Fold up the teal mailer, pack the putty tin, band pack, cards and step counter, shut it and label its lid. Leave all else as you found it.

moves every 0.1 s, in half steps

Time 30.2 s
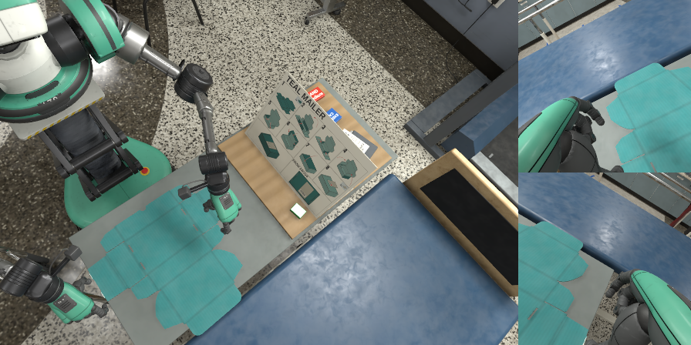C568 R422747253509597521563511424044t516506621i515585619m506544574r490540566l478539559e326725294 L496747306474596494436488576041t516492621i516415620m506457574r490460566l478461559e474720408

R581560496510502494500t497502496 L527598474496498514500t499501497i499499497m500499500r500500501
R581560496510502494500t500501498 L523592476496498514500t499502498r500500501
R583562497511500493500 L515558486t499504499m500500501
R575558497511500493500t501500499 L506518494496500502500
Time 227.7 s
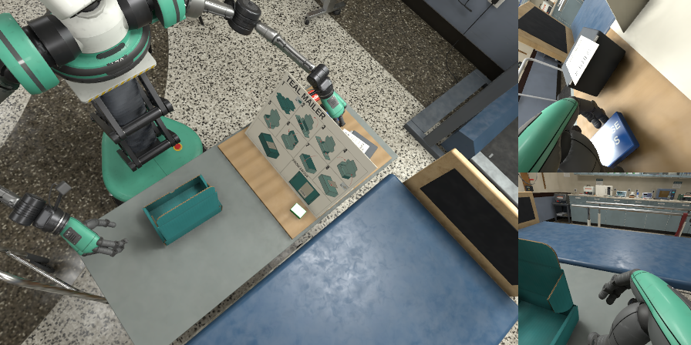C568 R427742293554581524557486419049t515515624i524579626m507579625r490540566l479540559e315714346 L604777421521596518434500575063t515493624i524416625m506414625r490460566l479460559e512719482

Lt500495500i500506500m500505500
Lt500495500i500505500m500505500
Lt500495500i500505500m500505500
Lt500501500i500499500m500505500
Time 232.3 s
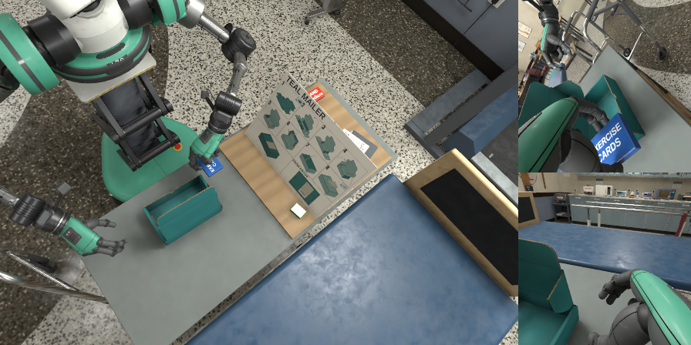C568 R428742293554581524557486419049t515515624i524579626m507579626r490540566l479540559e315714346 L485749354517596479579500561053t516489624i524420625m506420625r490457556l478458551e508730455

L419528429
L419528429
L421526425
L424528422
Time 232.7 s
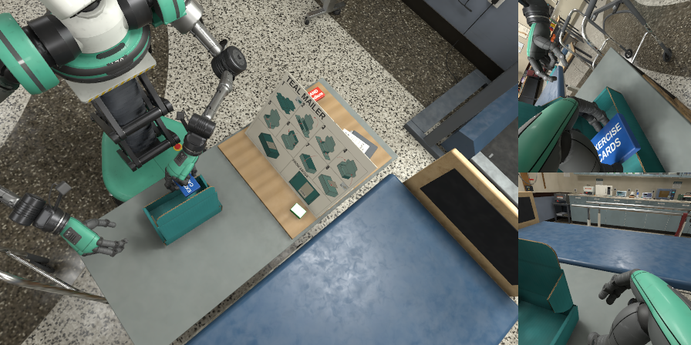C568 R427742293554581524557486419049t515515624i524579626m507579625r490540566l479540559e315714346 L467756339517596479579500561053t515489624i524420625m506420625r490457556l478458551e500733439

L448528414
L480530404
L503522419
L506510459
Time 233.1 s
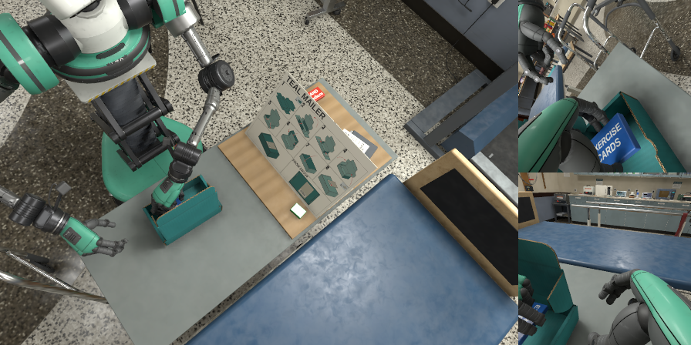C568 R427742293554581524557486419049t515515624i524579626m507579626r490540566l479540559e315714346 L460762320517596479579500561053t515489624i524420625m506420625r490457556l478458551e490731423

hold
hold
L504498502
hold
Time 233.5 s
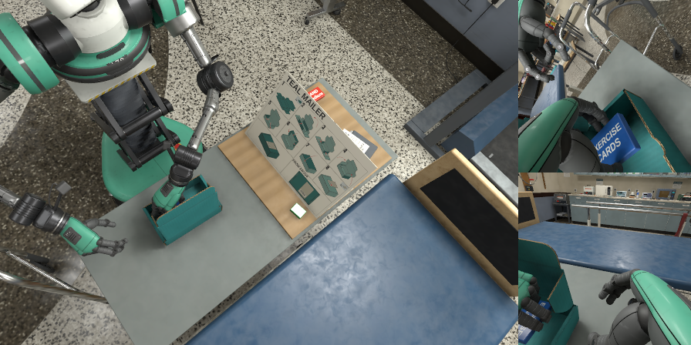C568 R427742293554581524557486419049t515515624i524579626m507579625r490540566l479540559e315714346 L461762319517596478579500561053t515489624i524420625m506420625r490457556l478458551e490731422

hold
L503500500
L503498500
hold
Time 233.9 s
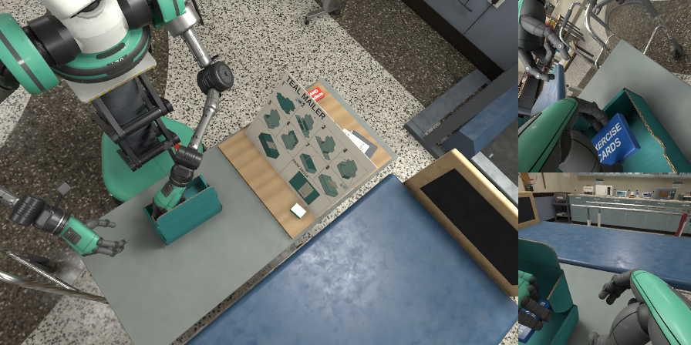C568 R427742293554581524557486419049t515515624i524579626m507579626r490540566l479540559e315714346 L461762319517596478579500561053t515489624i524420625m506420625r490457556l478458551e490731422

hold
hold
L502528499
L502558499
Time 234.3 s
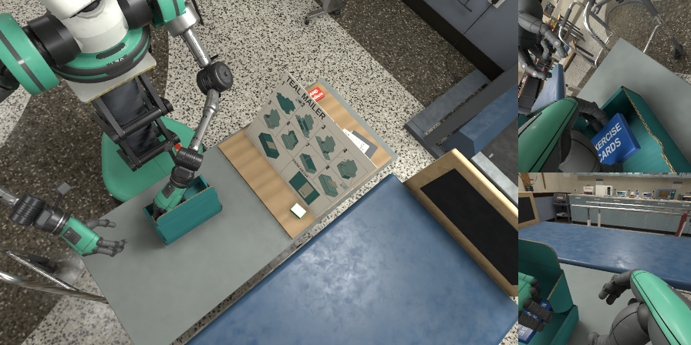C568 R427742293554581524557486419049t515515624i524579626m507579625r490540566l479540559e315714346 L461766319517596478579500561053t515489624i524420625m506420625r490457556l478458551e490731423

L502574499
L502568499
L500550500
L498530501
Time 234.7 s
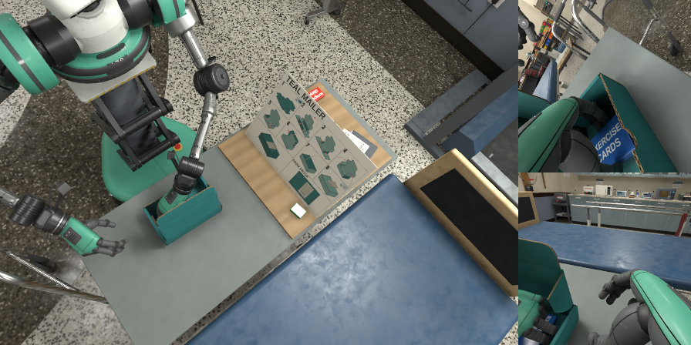C568 R428742293554581524557486419049t515515624i524579626m507579625r490540566l479540559e315714346 L462779318517596478579500562053t515489624i524420625m506420625r490457556l478458551e487735424

L500512500
hold
L500500500
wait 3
L500500500500502500500t500494500i500503500m500503500
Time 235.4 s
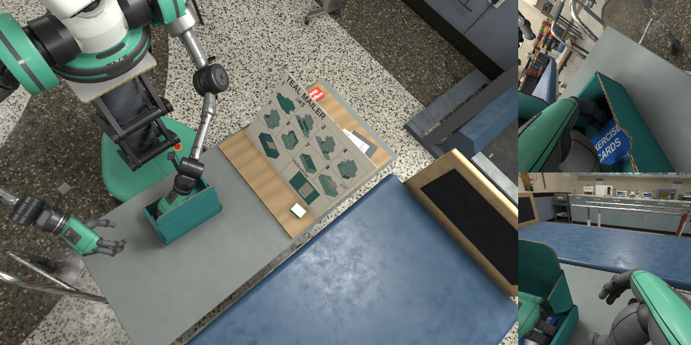C568 R427742293554581524557486419049t515515624i524579626m507579626r490540566l479540559e315714346 L462780318517596478579500561053t515489624i524421625m506420625r490457556l478458551e486736424

Lt501500500i500501500m500501500
Lt500501500i500499500m500499500
Lt500501500i500498500m500498500
Lt500502500i500497500m500497500
Lt500502500i500497500m500497500
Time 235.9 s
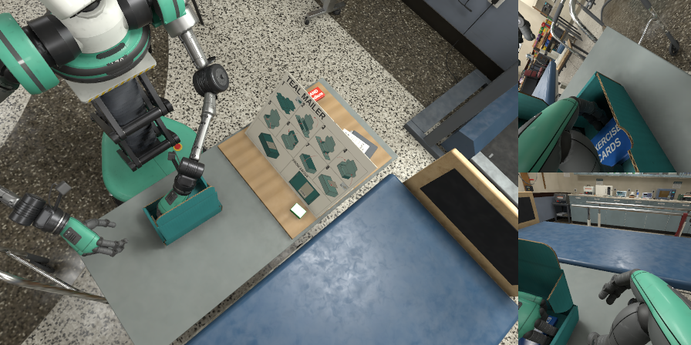C568 R427742293554581524557486419049t515515624i524579626m507579625r490540566l479540559e315714346 L462780318516596478579500561059t515492624i524418625m506418626r490457556l478458551e486736424

Lt500506500i500491500m500492500r500501502l500501501
Lt500504500i500491500r500502506l501503503
Li500491500l501502505
Li500498500m500499500r500501503
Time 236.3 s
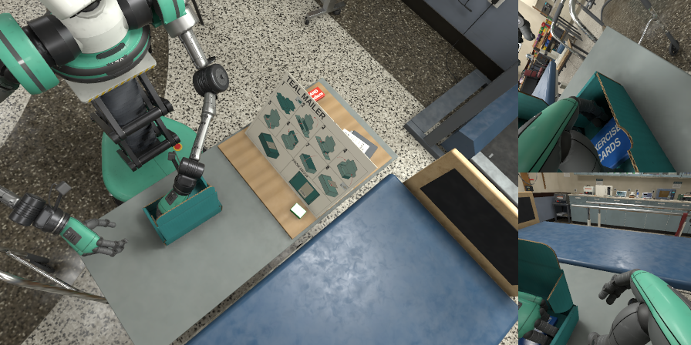C568 R427742293554581524557486419049t515515624i524579626m507579625r490540566l479540559e315714346 L462780318516596478579500561071t515496624i524408626m506411626r490459562l479461555e486736424

L498482501i500502500r500500502l500500502
L500448503t500499500r500500502l500500502
L500422503
L498416501r500500502l500500502e521470491
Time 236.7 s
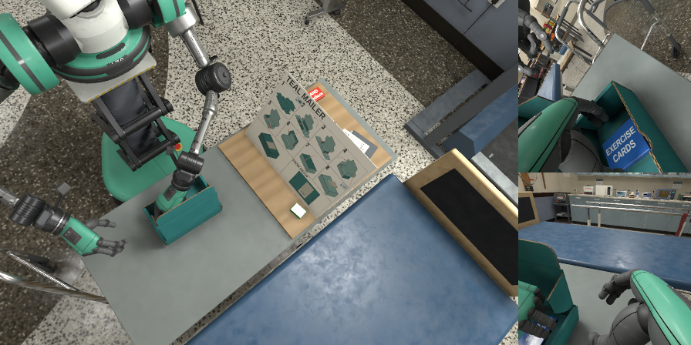C568 R427742293554581524557486419049t515515624i524579626m507579626r490540566l479540559e315714346 L461768319516596478579501561069t515495624i524411626m506411626r490459564l478461558e488733423

L498436501r500500502
L498468501l501500502
hold
Lr500500501
R500498500
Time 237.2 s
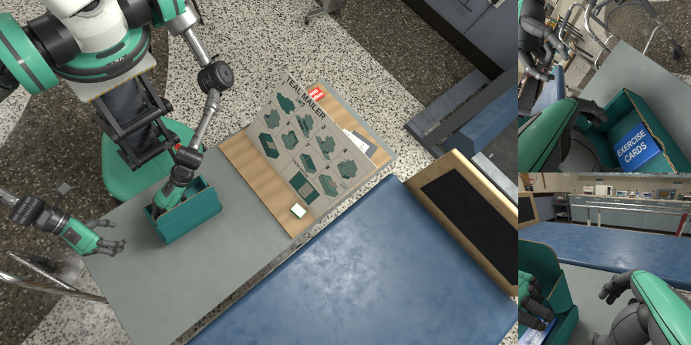C568 R427742293554581524557486419049t515515624i524579626m507579626r490540566l479540559e315714346 L461762319516596478579500561069t515495624i524411626m506411626r490459566l479461560e491730422

hold
hold
L498498501
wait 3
L495488545500498500500i500501500
L498476588501492502500
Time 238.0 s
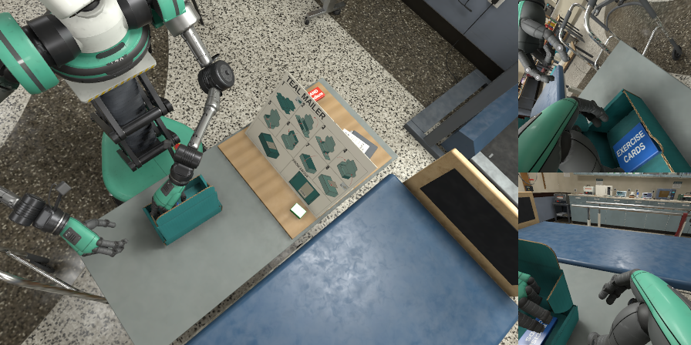C568 R427742293554581524557486419049t515515624i524579626m507579625r490540566l479540559e315714346 L460761322517596478579500561069t515495624i524411626m506411626r490459566l479461560e492731425

L525474600504480505500
L555476589508468507500
L573478580510460510500
L579480575510456510500
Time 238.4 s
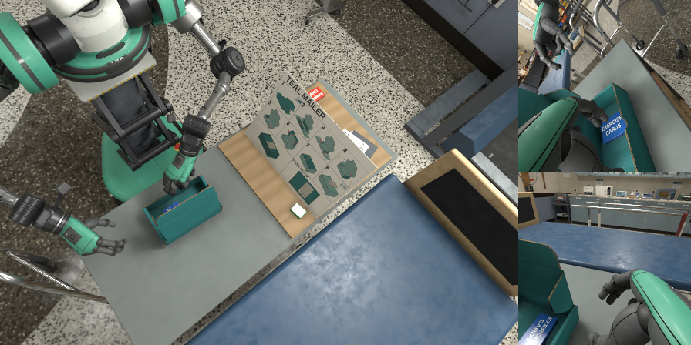C568 R427741293554581524557486419049t515515624i524579626m507579625r490540566l479540559e315714346 L470756342516598485565501576069t515495624i524412626m506411626r490459566l479461560e501734443

L586484570509450511500
L590488567507444509500
L599498552506430508500
L604506535504418505500
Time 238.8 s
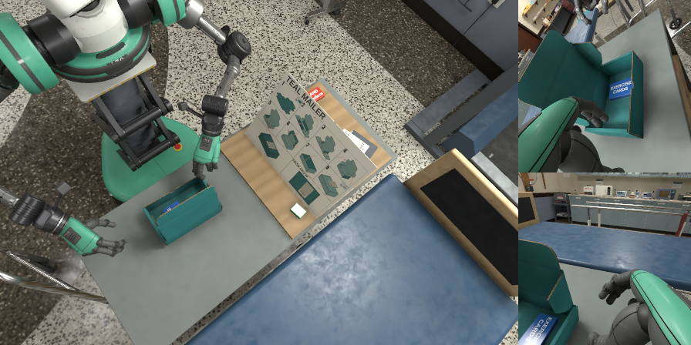C568 R427741293554581524557486419049t515515624i524579626m507579626r490540566l479540559e315714346 L489754356513599496527501596069t515495624i524412626m506411626r490459566l479461560e505733459

L607512520502412503500
L609514509501414502500
L608514489503426498500
L607512467503440495500
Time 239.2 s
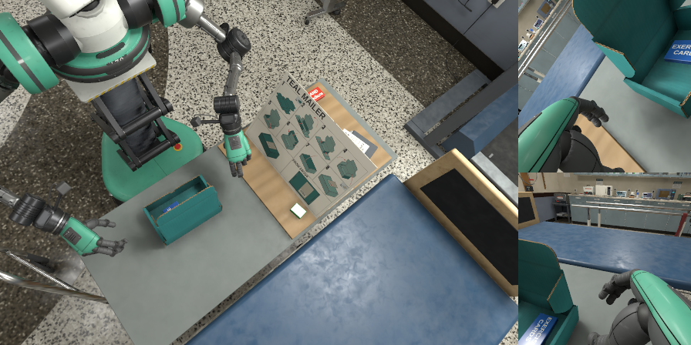C568 R427741293554581524557486419049t515515624i524579626m507579625r490540566l479540559e315714346 L512757358510599504468500595069t515495624i524412626m506411626r490459566l479461560e505734460

L603512453504452492500
L602512448505458491500
L600510447505460491500
L602510445505460491500
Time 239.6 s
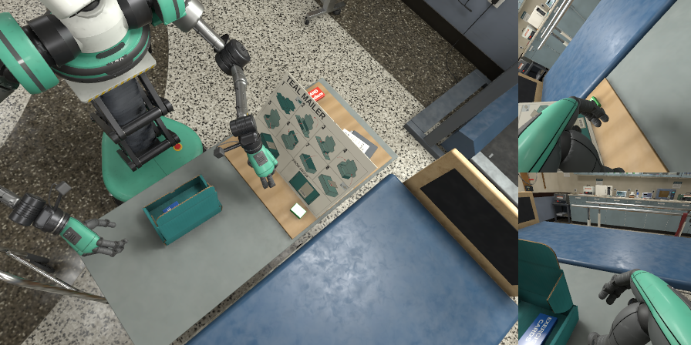C568 R427742293554581524557486419049t515515624i524579626m507579625r490540566l479540559e315714346 L534759348512599511439498579069t515495624i524412626m506411626r490459566l479461560e504731445

L601512444505460491500
L593510447504464489500
L558504467502478493500
hold
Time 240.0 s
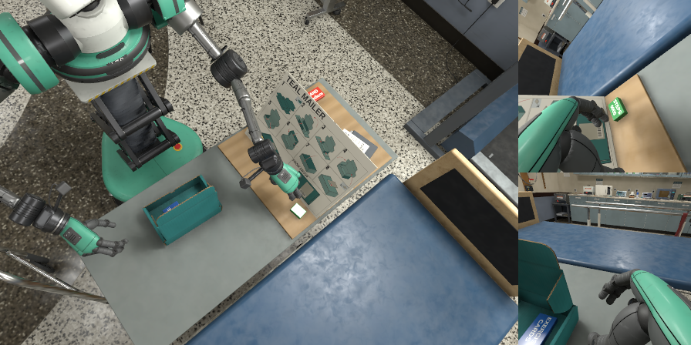C568 R428742293554581524557486419049t515515624i524579626m507579625r490540566l479540559e315714346 L552761339512598518421499562069t515495624i524412626m506411626r490459566l479461560e501723427

L502498499
hold
hold
B505500500
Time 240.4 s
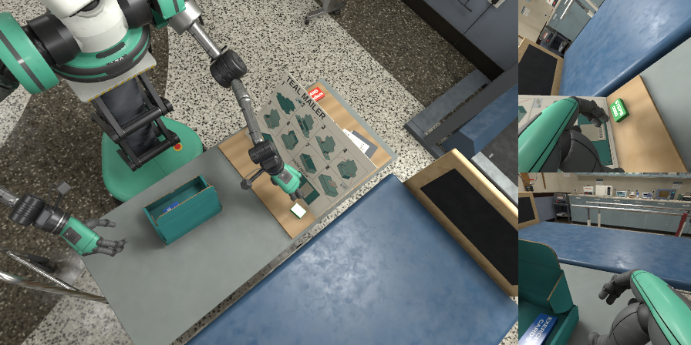C568 R427741293554581524557486419049t515515624i524579626m507579625r490540566l479540559e315714346 L552761339513598518421500562069t515495624i524412626m506411626r490459566l479461560e501723427

B514500500
B523500500
B529500501
B532500501
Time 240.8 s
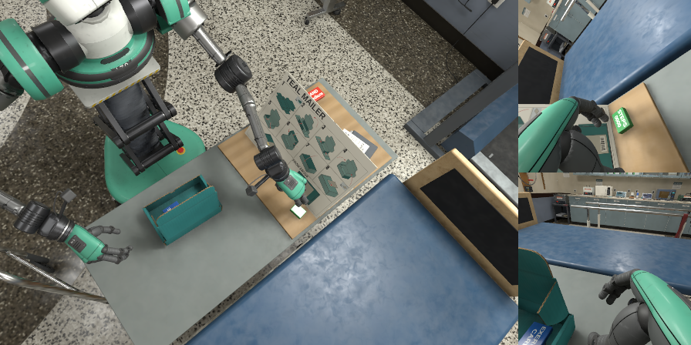C568 R433741287554581524557486419049t515515624i524579626m507579625r490540566l479540559e321714339 L557761333514597518421500562069t515495624i524412626m506411626r490459566l479461560e506723420

B531500501
B526500500
B519500500
B510500500
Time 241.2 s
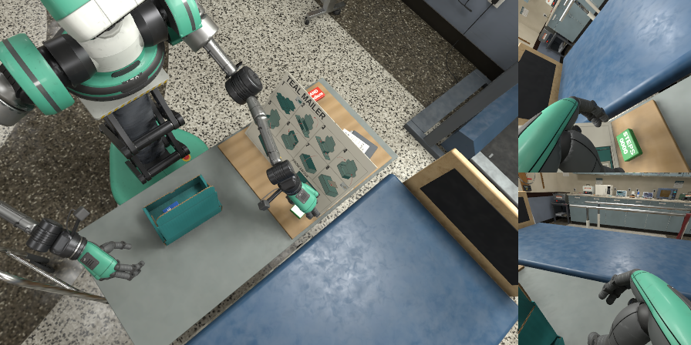C568 R441742278554581524557486419049t515515624i524579626m507579626r490540566l479540559e328714330 L565762323513597518421499561069t515495624i524412626m506411626r490459566l479461560e514723412

hold
hold
hold
hold
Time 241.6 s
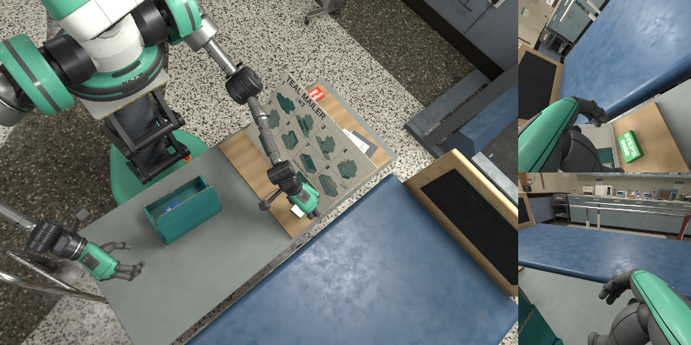C568 R441741278554581524557486419049t515515624i524579626m507579626r490540566l479540559e329714330 L565761324513597518421500561069t515495624i524412626m506411626r490459566l479461560e514723411

hold
hold
hold
hold
